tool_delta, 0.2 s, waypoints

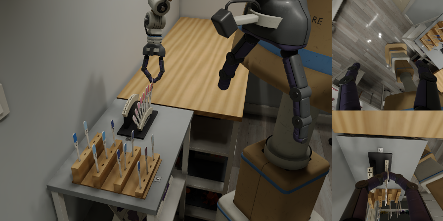R -43 620 1188, -4 96 -27, 97 -4 -25, 0, tips 0 -6 145, 0 7 146. L 131 233 380, 0 100 0, -50 0 87, 126, tips 0 75 146, 0 -74 147. Base. Camera 770, 1 54 84, 100 -2 0

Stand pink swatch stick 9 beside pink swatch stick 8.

R499499505t500513493i500479489 L500500500500500500500 B500500500
